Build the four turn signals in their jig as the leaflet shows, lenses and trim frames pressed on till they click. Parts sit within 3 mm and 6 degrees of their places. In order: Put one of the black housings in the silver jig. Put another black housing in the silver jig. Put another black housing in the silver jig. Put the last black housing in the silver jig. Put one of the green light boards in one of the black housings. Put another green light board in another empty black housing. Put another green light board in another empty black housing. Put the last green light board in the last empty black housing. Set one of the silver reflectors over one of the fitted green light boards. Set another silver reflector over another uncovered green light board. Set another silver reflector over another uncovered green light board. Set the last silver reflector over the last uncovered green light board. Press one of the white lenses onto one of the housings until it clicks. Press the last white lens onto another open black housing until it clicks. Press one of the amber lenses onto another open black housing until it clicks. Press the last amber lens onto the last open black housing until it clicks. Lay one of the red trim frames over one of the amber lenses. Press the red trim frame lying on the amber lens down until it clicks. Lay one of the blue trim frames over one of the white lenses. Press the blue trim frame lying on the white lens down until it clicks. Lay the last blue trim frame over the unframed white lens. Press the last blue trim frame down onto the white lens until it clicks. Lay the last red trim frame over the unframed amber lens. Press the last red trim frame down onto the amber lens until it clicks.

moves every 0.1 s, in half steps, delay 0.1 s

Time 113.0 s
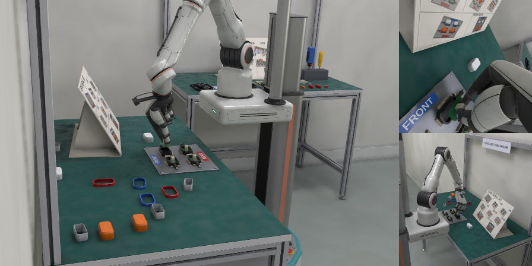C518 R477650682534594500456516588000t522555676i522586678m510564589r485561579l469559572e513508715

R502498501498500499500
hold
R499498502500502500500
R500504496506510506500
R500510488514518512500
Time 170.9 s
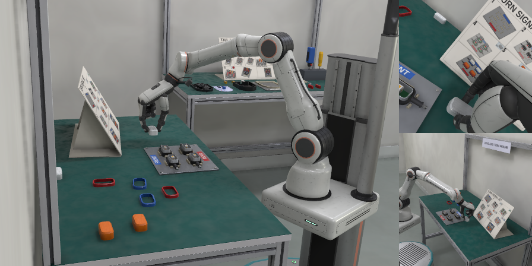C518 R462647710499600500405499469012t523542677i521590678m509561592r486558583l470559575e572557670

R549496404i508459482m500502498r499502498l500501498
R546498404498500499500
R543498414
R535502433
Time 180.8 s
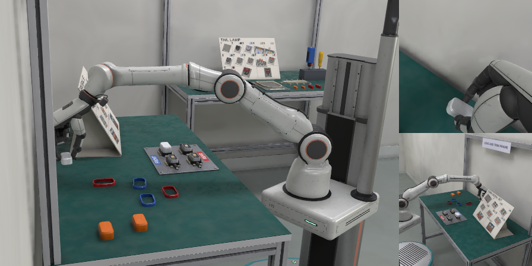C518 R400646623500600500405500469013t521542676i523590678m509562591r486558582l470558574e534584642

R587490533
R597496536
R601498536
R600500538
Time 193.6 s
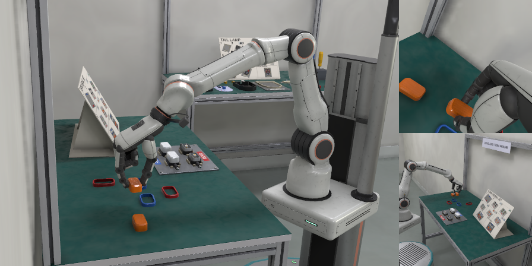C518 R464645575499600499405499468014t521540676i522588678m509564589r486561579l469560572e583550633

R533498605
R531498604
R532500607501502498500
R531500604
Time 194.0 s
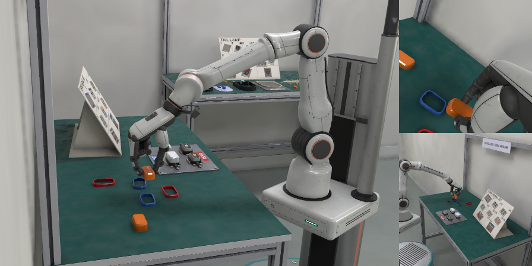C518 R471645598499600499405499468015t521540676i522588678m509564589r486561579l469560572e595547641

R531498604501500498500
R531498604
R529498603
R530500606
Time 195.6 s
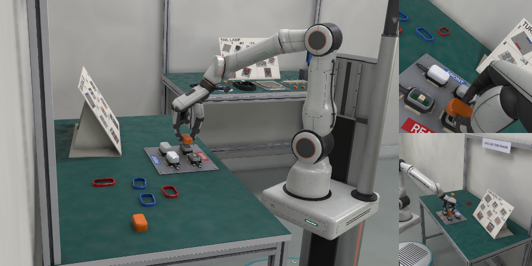C518 R496646686499600499405498468015t521540676i522588678m509564589r486561579l469560572e605546646

R502506505
hold
hold
hold
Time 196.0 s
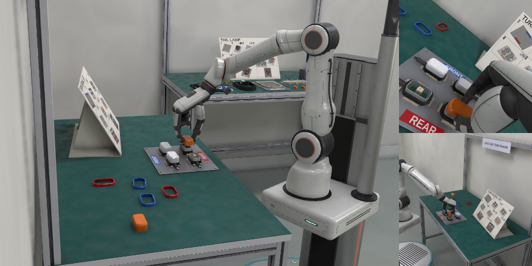C518 R496648688499600499405499469015t521540676i522588678m509564589r486561579l469560572e603546647

hold
hold
R501500498t506543483
hold
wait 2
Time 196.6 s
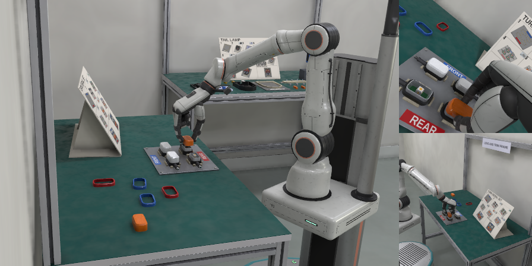C518 R496648688499600500405499469015t522540676i522588678m509564589r486561579l469560572e603546647

R496504500
R493510501503500499500
R496514500
R500514500
R501514498
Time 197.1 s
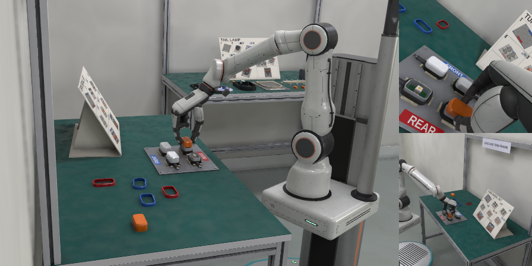C518 R495650688500600501405500469015t522540676i522588678m509564589r486561579l469560572e602546648

R501514498
R501518498
R501522498
R501526498
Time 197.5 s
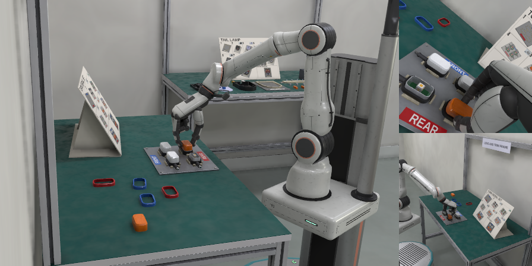C518 R495654688500600501405500469015t522540676i522588678m509564589r486561579l469560572e601546648

R501536498
R503534499
R503532499
R503520499
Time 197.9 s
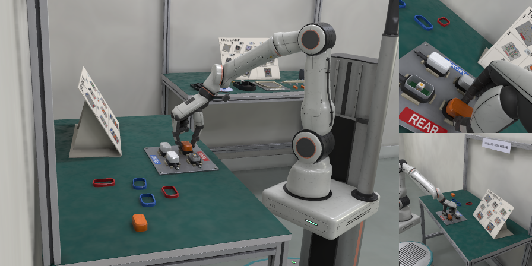C518 R495655689499600501405499470015t522540676i522587678m509564589r486561579l469560572e601546649

R503506499
R503496499
R503488499
R501486498
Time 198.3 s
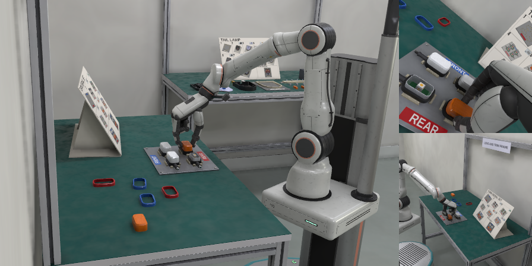C518 R495654688499600501405500469015t522540676i522588678m509564589r486561579l469560572e601546648

hold
hold
R500498500
R500500500t503533489i505468487
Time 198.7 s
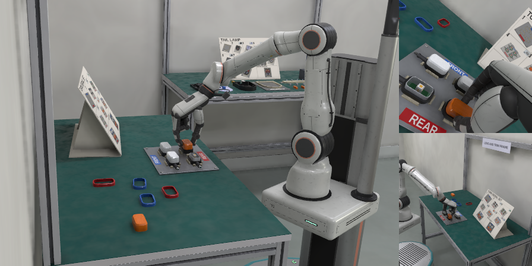C518 R495653688500600501405500469015t522540676i522588678m509564589r486561579l469560572e602546648

R500504500t501512498i502489497
R501508498t500499500i501500500
R501506498t500499500i500501500
Rt500499500i499502500
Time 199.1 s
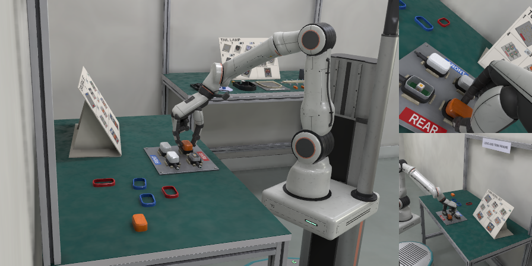C518 R495654688500600501405500469018t522538677i523589678m509564589r486561579l469560572e601546648

Rt500499500i500502500
Rt500496500i500506500m500499502r500499502l500499502
Rt500492500i500510500m500500503
Rt500495500m500498510r500497508l501497507
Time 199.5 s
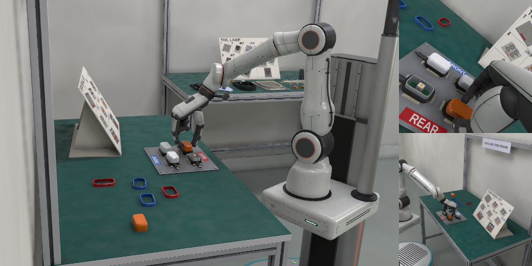C518 R495654688500600501405500469023t522534677i522595678m509563590r486561580l468559573e601546648

R501496498m500500508r500498505l501498504
R501490498t500501500m499500509r500498509l501498507
R499472493m499499507r500499507l501499506
R498456483m500500503r500499506l501499505
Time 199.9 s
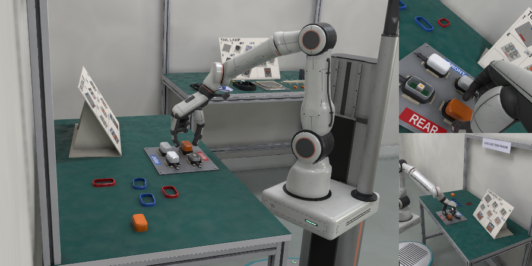C518 R496652688500600501405500469030t522531677i522601678m509563601r486557590l469556581e602546648

R492460449m500500503
R486476414
R483490394
R482496392l500500501
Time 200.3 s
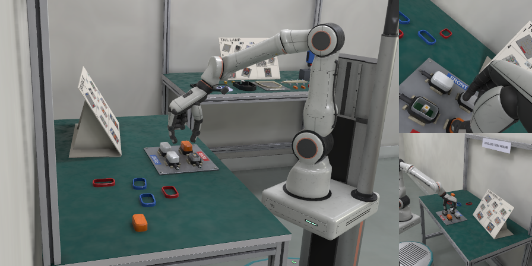C518 R493645675500600501405500469029t522531677i522602678m509562605r486557593l470555584e607546644

R481500391i499500500
R481500391
R482500389
R482500389
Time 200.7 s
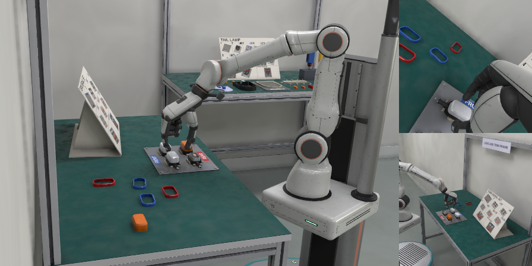C518 R489645651500600502405501469029t522531677i521602678m509562605r486557594l469555585e613546642

R482500392
R481500391
R482500389
R482500389
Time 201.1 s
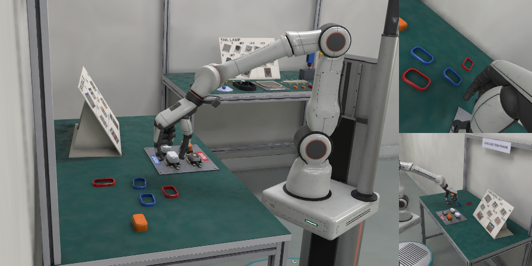C518 R485645627500600501405501469029t522531677i521602678m509562605r486557594l469555585e613546644

R481498391
R481500391
R482500389
R482500392
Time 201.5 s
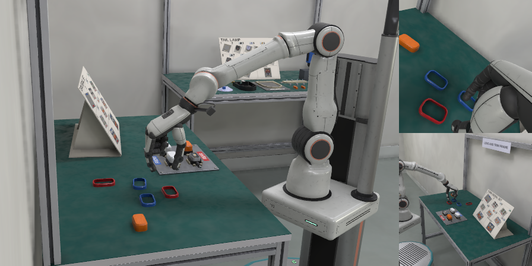C518 R481645603500600501405501469029t522531677i521602678m509562605r486557594l469555585e606546644

R481500391
R481500391
R481500391
R482500392
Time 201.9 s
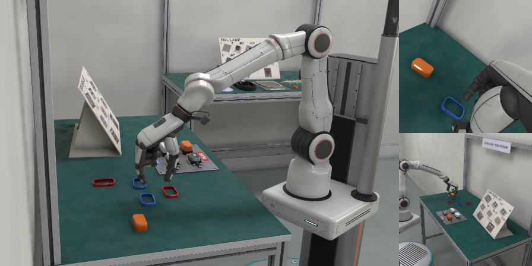C518 R477645579500600501405501469029t522531677i521602678m509562605r486557594l469555585e595547639

R482500392
R482500394
R483506399
R484512406
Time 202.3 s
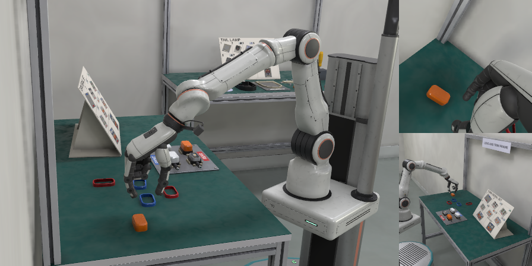C518 R474645555500600501405501469029t522531677i521602678m509562605r486557594l469555585e585550629

R489526434
R493532464
R497522489
R498506499
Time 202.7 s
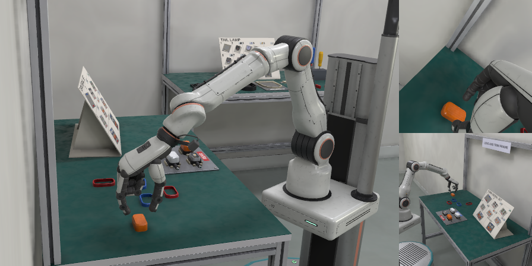C518 R472651542500600501405501469029t522531677i521602678m509562605r486557594l469555585e577554620

hold
R501498503
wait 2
R501498503
hold
R501498503
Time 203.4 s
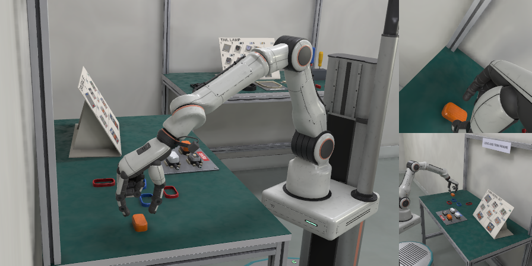C518 R471651542500600500405500469029t522531677i521602678m509562605r486557594l469555585e577554620

R501498503
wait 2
R501508503
R501522503
R501534503
R502538501
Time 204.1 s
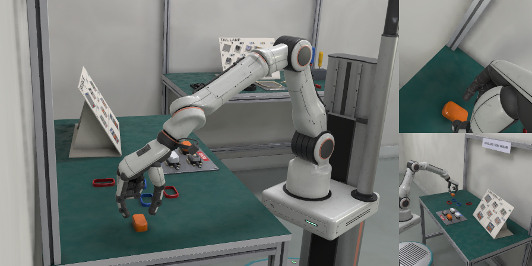C518 R471654543500600500405500469029t522531677i521602678m509562605r486557594l469555585e576555619

R502524501
hold
R501496503
hold
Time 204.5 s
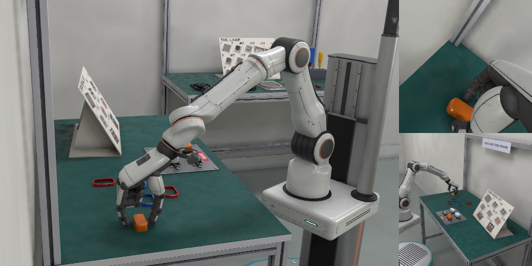C518 R471659543500600500405500469029t522531677i521602678m509562605r486557594l469555585e575556618

Rt500503500i500496500
Rt500506500i500494500
Ri500494500
Rt500505500i500494500
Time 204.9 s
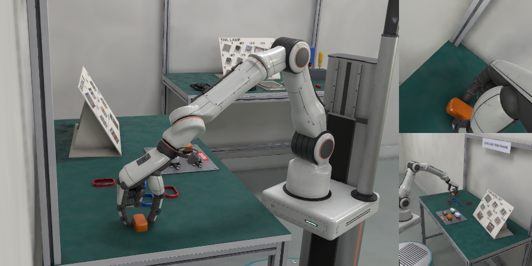C518 R471659543500600500405500469023t522536677i522598678m509562605r486557594l469555585e575556618

Rt500504500i500494500
Rt500504500i500493500
Rt499505500i500493500
Rt500508498i501491497l501500499
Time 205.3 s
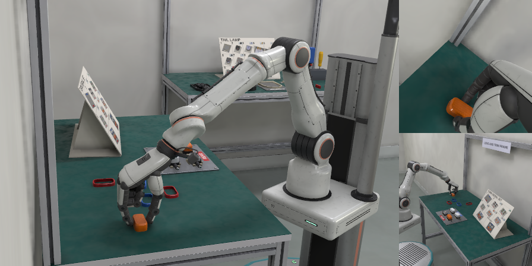C518 R471659543500600500405500469016t522539677i522592679m509562605r486557594l469555585e575556618

Rt502525492i504476491m500500496r500501497l501501497
R502500501t505540485i507462484r500500496l501501496
R502496501t505544483i507459482m500500495r500500496l501501496
R501478503t505544482i508458481m500500495r500500496l501501496
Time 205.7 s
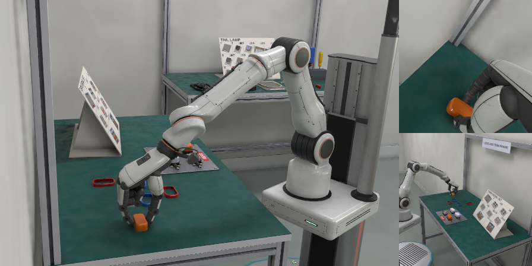C518 R471659543500600500405500469013t522541676i521589678m509562602r486557590l470556581e575556618

R502458508r500500496l501501497
R508442527m500500496r500501496l500501497
R515438552m500500496r500501496l500501497
R522448576
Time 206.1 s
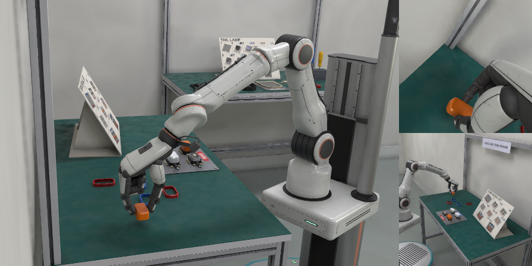C518 R472650547500600500405500469013t522542676i522590678m509563596r486558585l470557577e578554621

R528468593m500500496r500501496l500501497
R529484601
R529492603m500501496r499501497l500501498
R529498603
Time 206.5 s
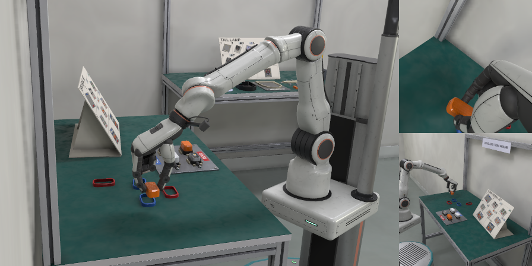C518 R478644567499600499405499469013t522542676i522590678m509563592r486559581l469559573e590548633

R530500606m500501498r499502499
R531500604
R529500603
R529500601
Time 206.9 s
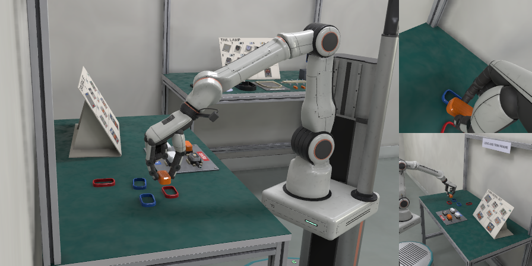C518 R484644589499600499405499469014t522542676i522590678m509564589r485560580l469559573e603546642

R528500602
R528498605
R528498602
R529500601
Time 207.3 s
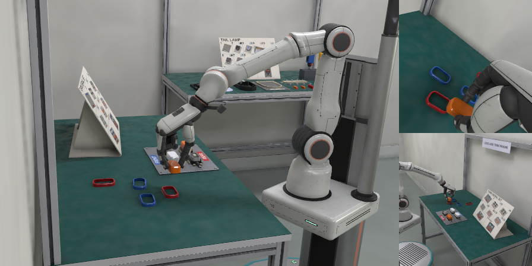C518 R490644612499600499405499469014t522542676i522590678m509564589r485560580l469559573e615546646

R529500603
R529500603501500498500
R528500605
R527500604
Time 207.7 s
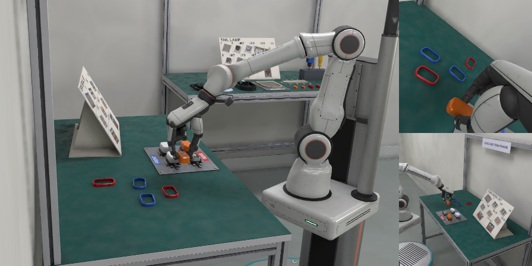C518 R496644634499600499405498469014t522542676i522590678m509564589r485560580l469559573e624547643

R528502602
R527502600
R525506592
R519516568
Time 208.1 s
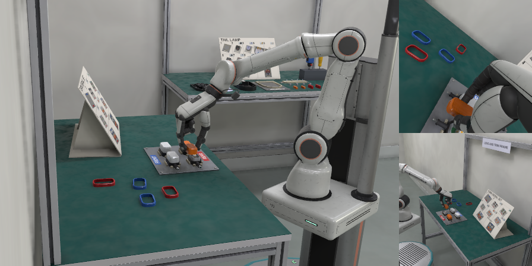C518 R502644656498600499405498469014t522542676i522590678m509564589r485560580l469559573e625548638

R512522544
R504516521
hold
R500500500
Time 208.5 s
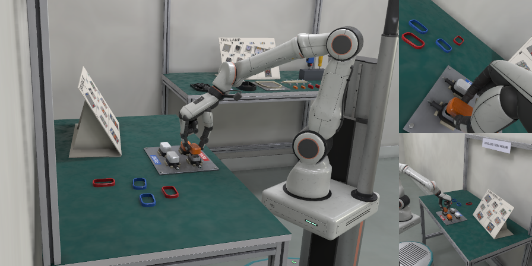C518 R504648664499600499405499469014t522542676i522590678m509564589r485560580l469559573e621547637

hold
hold
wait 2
R499500497
hold
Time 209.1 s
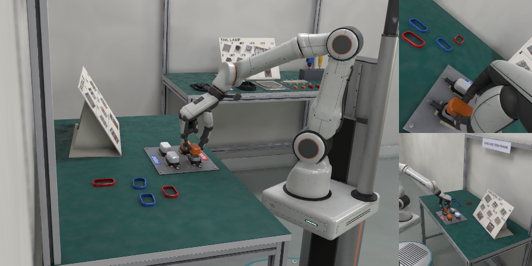C518 R504648664499600500405500469014t522542676i522590678m509564589r485560580l469559573e621547637

hold
hold
R504508500500502500500
R506514501500504500500
R504516500502504501500
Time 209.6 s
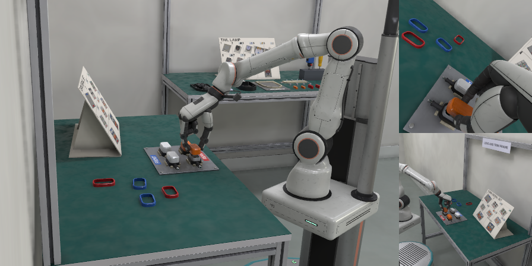C518 R504648664500600500405500470014t522542676i522590678m509564589r485560580l469559573e621547637

R502514501t506543483r500501499l500500499
R501514498
R500516500
R500520500
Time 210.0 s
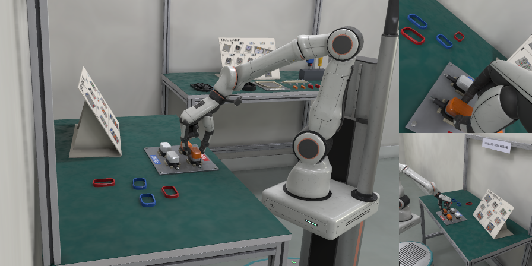C518 R505652664499600501404499471014t522542676i522590678m509564589r486561579l468559572e621547637

R500522500
R501526498
R503534499
R503534499t504543482
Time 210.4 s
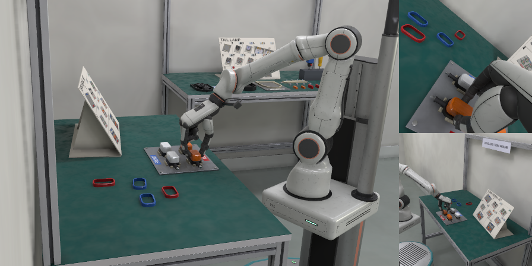C518 R505654664499600501404499472014t522542676i522590678m509564589r486561579l468559572e620547638

R503530499
R503518499
R503504499
R503494499
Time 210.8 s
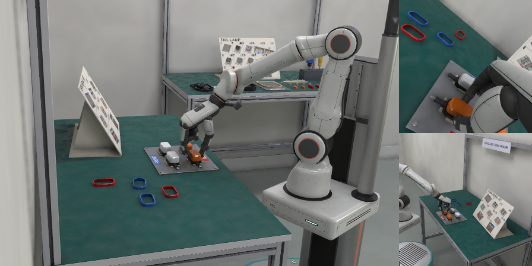C518 R505655664498600501404499472014t522541676i522589678m509564589r486561579l468559572e620547638

R503486499
R502484501
hold
hold
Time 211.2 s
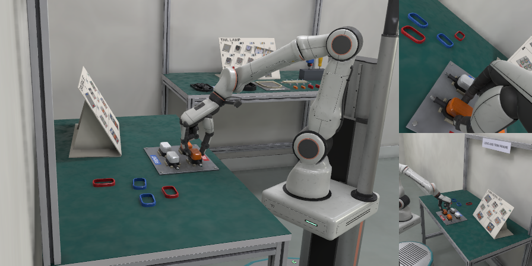C518 R505653664499600501404499471014t522541676i522589678m509564589r486561579l468559572e621547637

hold
hold
R499506497t503534489i505468488
R499512497t501512497i502489497
R498508499t500499500i500501500
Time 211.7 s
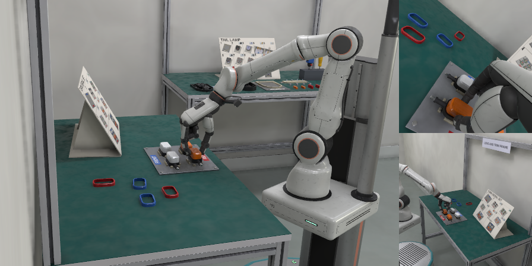C518 R505653664499600501404499471014t522541676i522589678m509564589r486561579l468559572e621547638

Rt500499500
Rt501498500i500501500
Rt501498500i500501500
Rt500494500i500505500m500499502r500499502l500499502
